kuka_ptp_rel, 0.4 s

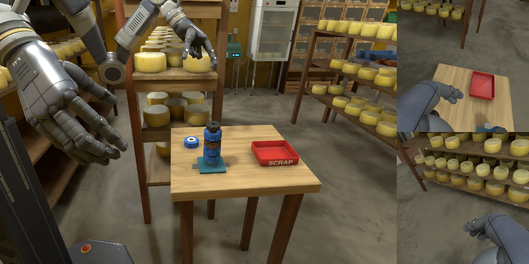R joints 1 2 -12 139 -16 -100 84, 410 -171 333, 50 47 -73, 46 -85 -23, 96, tips 15 -12 123, 21 106 124, 4 106 125, -13 107 122, -28 104 102. L joints 56 29 -32 115 36 -100 54, 475 293 335, 23 -61 -76, -73 -62 28, 96, tips 15 12 123, 23 -106 124, 6 -106 125, -10 -40 66, -21 -39 60. Torso joints 794. Base. Camera 580 -460 485, -12 87 -48, 99 15 2

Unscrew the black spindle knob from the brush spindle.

R: PTP_REL {A1 -0.02, A2 -0.49, A3 -0.02, A4 0.65, A5 -0.12, A6 -0.01, A7 -0.07}
L: PTP_REL {A1 0.28, A2 -0.27, A3 0.09, A4 0.68, A5 0.11, A6 -0.35, A7 -0.06}
SET_base({forward 72.0, left 34.2, turn_left -8.48})
